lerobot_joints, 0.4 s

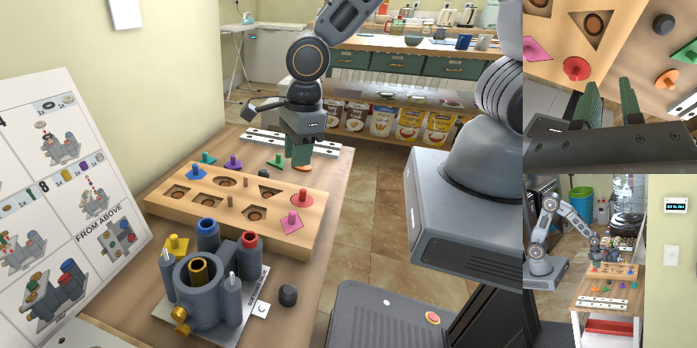R joints -13 17 126 0 37 -24, 410 83 108, 0 0 -100, 61 -79 0, 26. Torso joints 511. Base. Camera 302 573 380, 30 -79 -54, -93 -36 2
{"j1.pos": -13.4, "j2.pos": 17.3, "j3.pos": 125.8, "j4.pos": 0.0, "j5.pos": 36.7, "j6.pos": -24.4, "grip.pos": 28, "t1.pos": 511.0, "forward.pos": 0.0, "left.pos": 0.0, "turn_left.pos": 0.0}

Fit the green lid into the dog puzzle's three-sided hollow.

{"j1.pos": -0.5, "j2.pos": 23.3, "j3.pos": 117.6, "j4.pos": 0.3, "j5.pos": 39.0, "j6.pos": -38.7, "grip.pos": 28, "t1.pos": 511.0, "forward.pos": 0.2, "left.pos": 0.0, "turn_left.pos": 0.0}
